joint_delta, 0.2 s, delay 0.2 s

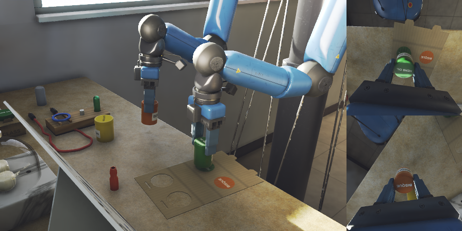R joints -14 9 107 0 -112 49, 479 -118 104, 7 2 -100, 57 82 5, 49. L joints -15 7 103 0 -111 10, 459 112 72, 0 0 -100, 10 100 0, 49. Torso joints 821. Base. Camera 961 672 499, -53 -74 -42, -82 58 2

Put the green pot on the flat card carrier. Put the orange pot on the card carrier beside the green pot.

R500499502500499500496 L494479500501521503496
